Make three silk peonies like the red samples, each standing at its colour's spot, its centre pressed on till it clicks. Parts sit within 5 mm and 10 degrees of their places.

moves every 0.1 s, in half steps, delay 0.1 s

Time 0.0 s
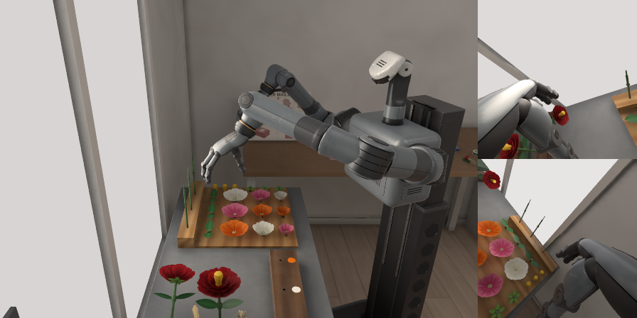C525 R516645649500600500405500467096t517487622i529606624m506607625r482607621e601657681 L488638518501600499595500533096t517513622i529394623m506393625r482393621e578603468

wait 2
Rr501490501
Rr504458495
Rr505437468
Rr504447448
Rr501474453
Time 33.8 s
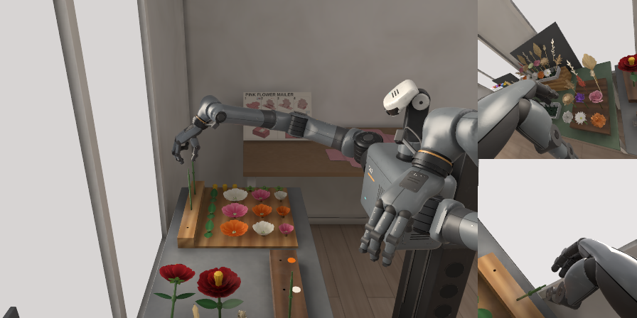C525 R450662594501600501403501474028t516525623i526569625m506569625r487540567e558637620 L568612399500600500580500560096t517513622i529394623m506393625r482393621e649626403

R503538499
R503544499
R503544499
R502542501
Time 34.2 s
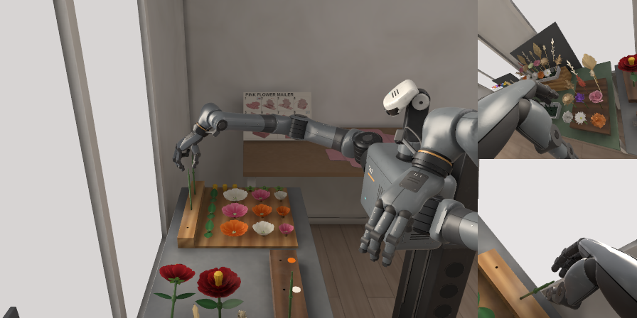C525 R450670594501600501403501474028t516525623i526569625m506569625r487540567e558640622 L568612399500600500580500560096t517513622i529394623m506393625r482393621e649626403

R500540500
R500538500t500503500i500496500m500497500
R500530500t500505500i499494500m500495500
R500520500m500495500
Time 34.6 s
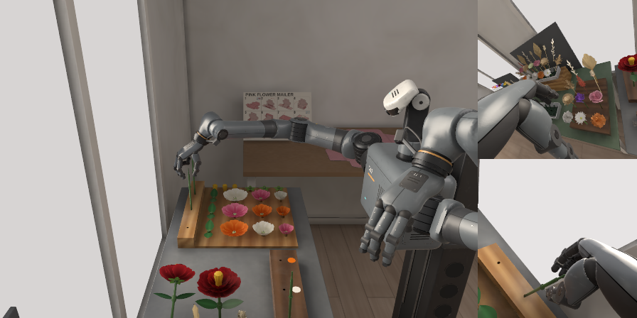C525 R451678594501600501403501474025t516526623i525567625m506567625r487540567e559643623 L568612399500600500580500560096t517513622i529394623m506393625r482393621e649626403

R501510498t500504500i499494500m500495500
Rt500504500i499494500m500495500
R500500500t500504500i499494500m500495500
Rt500504500i499494500m500495500
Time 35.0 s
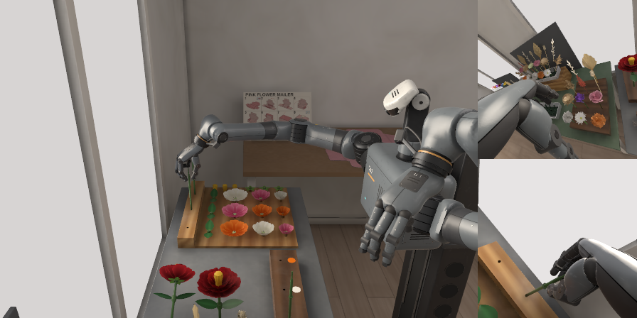C525 R451680594501600501403501474013t516531624i525560625m506561625r487540567e560644623 L568612399500600500580500560096t517513622i529394623m506393625r482393621e649626403

Rt500504500i499493500m500495500
Rt500504500i499494499m500495500
Rt500504500m500495500
Rt500505500m500495500
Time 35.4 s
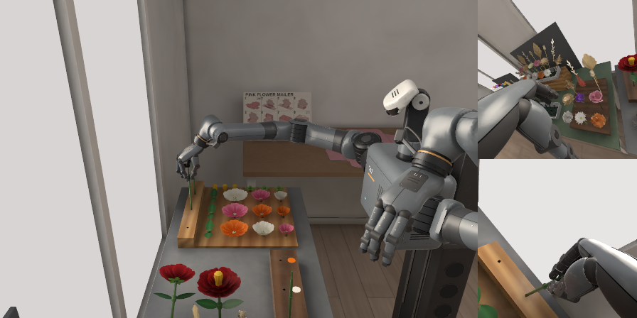C525 R450680594501600501403501474002t516535624i524553625m506555625r487540567e559645623 L568612399500600500580500560096t517513622i529394623m506393625r482393621e649626403

Rt501501500m500499500
Rt501503499i500497500m500499499r500500498
Ri500497499r500500497
Rt500505499i500495499m500498499
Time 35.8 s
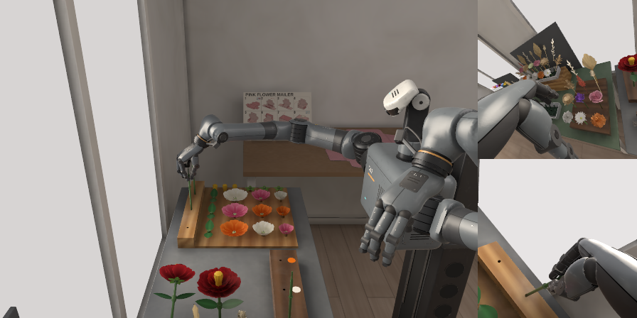C525 R450680594501600501403501474000t517537624i524552625m506552624r487540565e559644623 L568612399500600500580500560096t517513622i529394623m506393625r482393621e649626403

R500498500r500500497
R500490500
R500480500r500501498
R502470501
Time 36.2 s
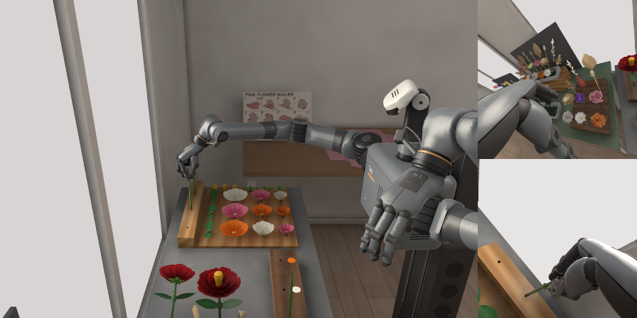C525 R450678594501600501403501474000t516538624i524551625m506552624r487540562e559644623 L568612399500600500580500560096t517513622i529394623m506393625r482393621e649626403

R502462501
R500458500
R500458500
R500462500
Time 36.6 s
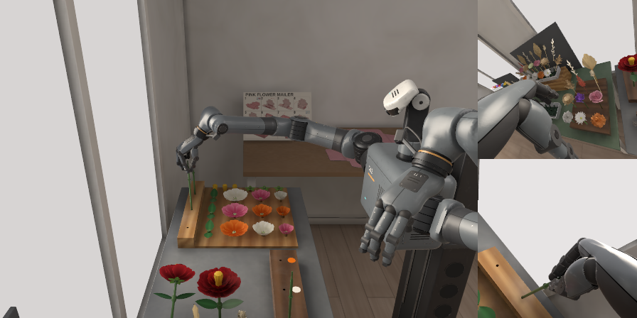C525 R451669594501600501403501474000t516538624i524550625m506552624r487541562e559641622 L568612399500600500580500560096t517513622i529394623m506393625r482393621e649626403

R500466500
R500474500e498484495
R500482500e499486497
hold
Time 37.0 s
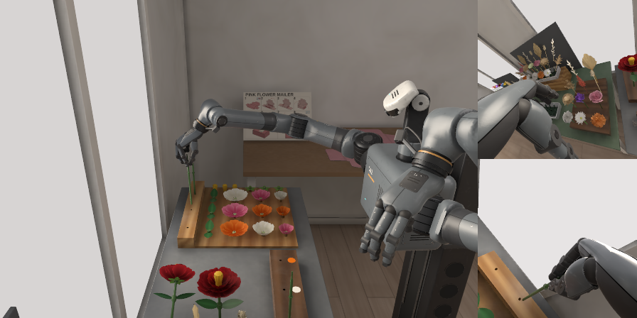C525 R451664594501600501403501474000t516538624i524550625m506552624r487541562e558638621 L568612399500600500580500560096t517513622i529394623m506393625r482393621e649626403

hold
R500502500r500500499
Rm500498499
R501500498
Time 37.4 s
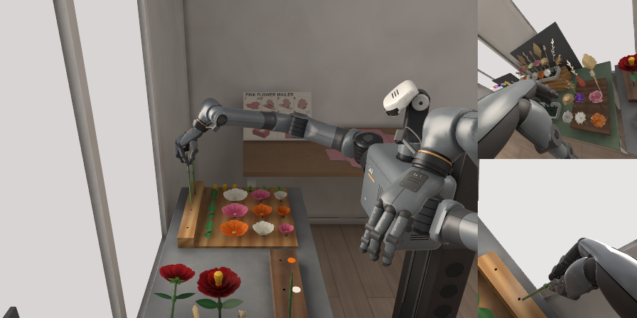C525 R450664594501600501403501474000t516538624i524550625m506552624r487541561e558638621 L568612399500600500580500560096t517513622i529394623m506393625r482393621e649626403

R508500488t501505498
R518498477
R532496456
R545496433
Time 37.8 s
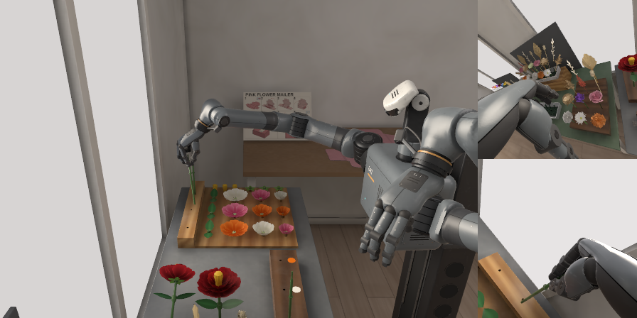C525 R454663588501600501403501474000t516538623i524550625m506552624r487541561e560638623 L568612399500600500580500560096t517513622i529394623m506393625r482393621e649626403

R555496418
R560496411
R564496409e509494509
R564498409e502488501
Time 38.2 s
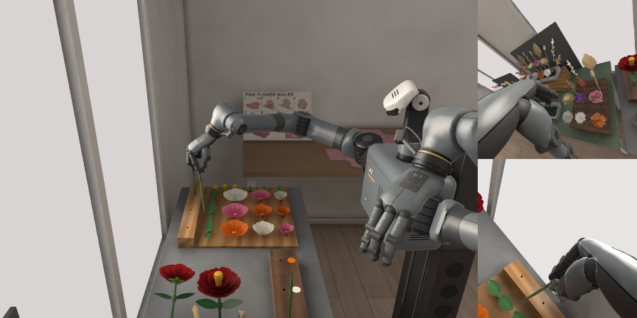C525 R465663573500600501403500475000t516538623i524550625m506552624r487541561e562638626 L568612399500600500580500560096t517513622i529394623m506393625r482393621e649626403

R561496410
R561496410
R561498410
R561498410
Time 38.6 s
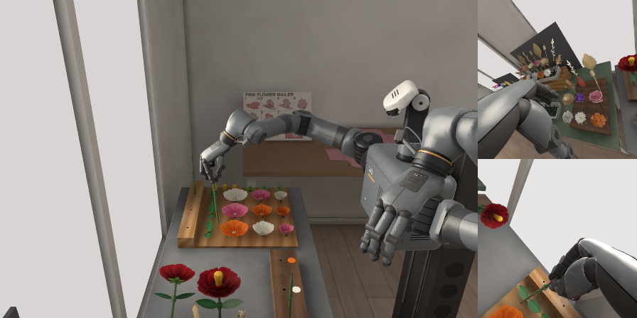C525 R479662553500600501403500475000t516538623i524550625m506552624r487541561e562637625 L568612399500600500580500560096t517513622i529394623m506393625r482393621e649626403

R561496410
R562496408
R561496410e472492462
R561496410e470490457
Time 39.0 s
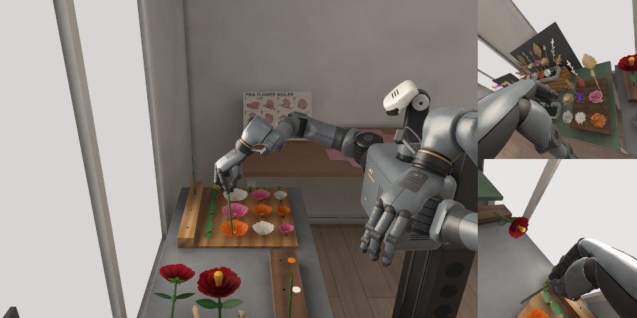C525 R494662531500600501403500475000t516538623i524550625m506552624r487541561e556636618 L568612399500600500580500560096t517513622i529394623m506393625r482393621e649626403

R563496410e469488449
R563496410
R562498408
R562498408
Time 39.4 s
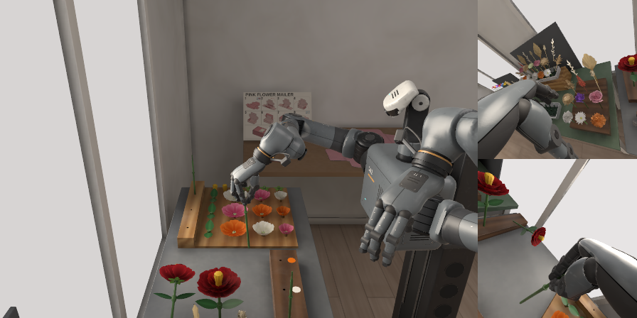C525 R506661514500600501403500475000t516538623i524550625m506552624r487541561e551634609 L568612399500600500580500560096t517513622i529394623m506393625r482393621e649626403

R562496408
R563496410
R559496413
R553496421e488480423
